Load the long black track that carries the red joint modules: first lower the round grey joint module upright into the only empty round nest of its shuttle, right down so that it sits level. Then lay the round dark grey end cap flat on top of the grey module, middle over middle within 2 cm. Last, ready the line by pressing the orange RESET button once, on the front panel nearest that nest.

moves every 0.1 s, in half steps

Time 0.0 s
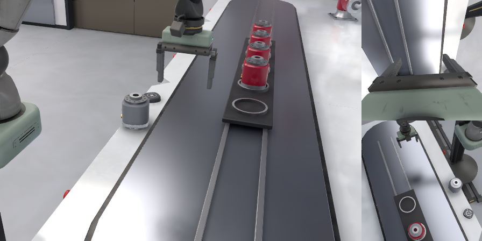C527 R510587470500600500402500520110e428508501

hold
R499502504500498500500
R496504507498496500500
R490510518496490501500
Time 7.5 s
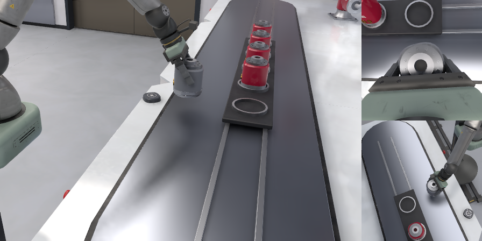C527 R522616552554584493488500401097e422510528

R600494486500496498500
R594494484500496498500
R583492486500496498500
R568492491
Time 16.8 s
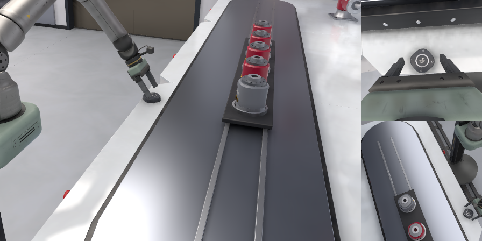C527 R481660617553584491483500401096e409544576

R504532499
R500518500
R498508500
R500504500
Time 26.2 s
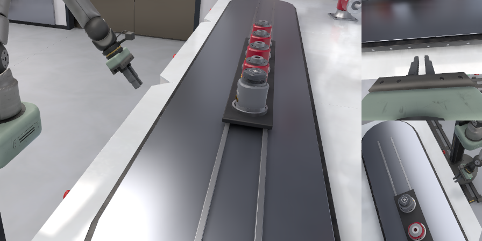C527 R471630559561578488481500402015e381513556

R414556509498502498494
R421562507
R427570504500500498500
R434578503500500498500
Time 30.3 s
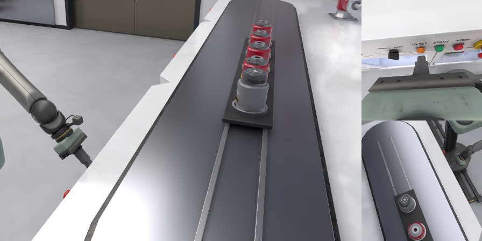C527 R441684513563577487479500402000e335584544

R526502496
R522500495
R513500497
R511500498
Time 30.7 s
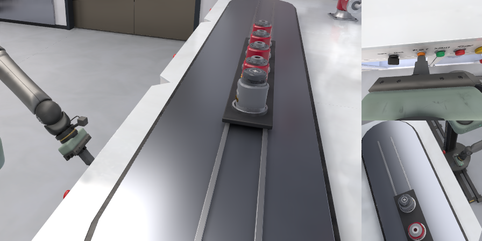C527 R444684513563577487480500402000e338586545

hold
hold
R504500499
R494498501
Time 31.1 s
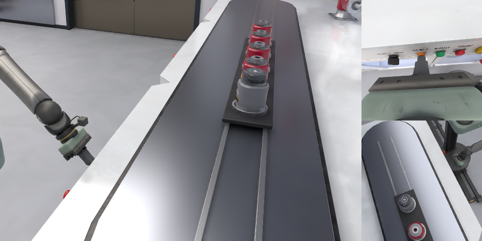C527 R444684513563577487480500402000e338585545

R474496504
R457492509500500500540
R448480513500500500540
R446466510500500500540
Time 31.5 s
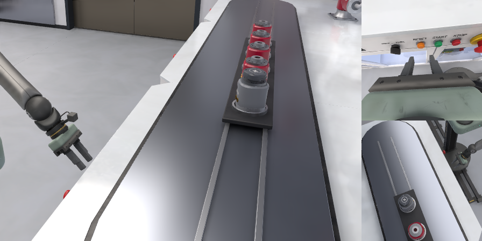C527 R434680515563577487480500402054e332579542

R451452509500500500540
R459444509498500500540
R468448507498500500529
R474458504
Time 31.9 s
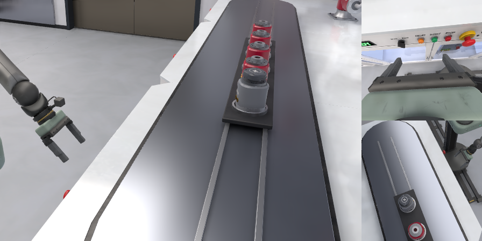C527 R426669516563577487480500402110e326562536

R483472502
R493486503
R498494502
hold
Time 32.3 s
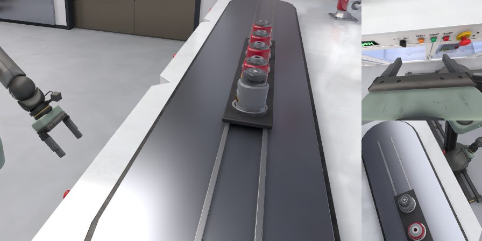C527 R424666517563577487480500402110e326555533

R500500500
hold
hold
hold
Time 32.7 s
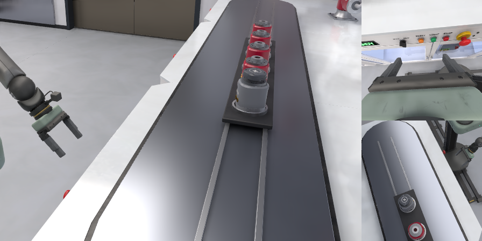C527 R424666517563577487480500402110e326555533

hold
hold
hold
hold
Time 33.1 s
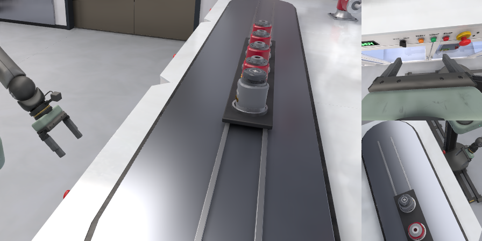C527 R424666517563577487480500402110e326555533

done
